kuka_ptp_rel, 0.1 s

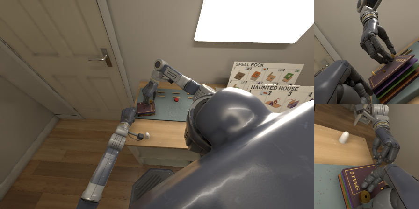R joints 60 63 -72 65 95 -97 -94, 467 -330 72, -1 0 -100, -11 99 0, 36, tips 15 22 125, 24 72 126, 6 73 125, -10 40 66, -22 39 59. L joints 2 19 -58 80 -7 -13 23, 470 -200 51, 43 -51 -74, -48 57 -67, 0, tips 21 -44 80, 18 -47 124, 6 -43 74, -10 -40 66, -22 -39 60. Torso joints 572. Base. Head -41 52. Camera 90 -52 627, 46 -41 -79, -66 -75 0

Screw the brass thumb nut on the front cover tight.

R: PTP_REL {A1 -1.09, A2 0.41, A3 -0.01, A4 -1.49, A5 -0.05, A6 -1.40, A7 -3.47}
R: GRIP(35.6)
L: PTP_REL {A1 -0.14, A2 -0.06, A3 0.12, A4 0.05, A5 -0.14, A6 -0.06, A7 0.03}
L: GRIP(0.2)
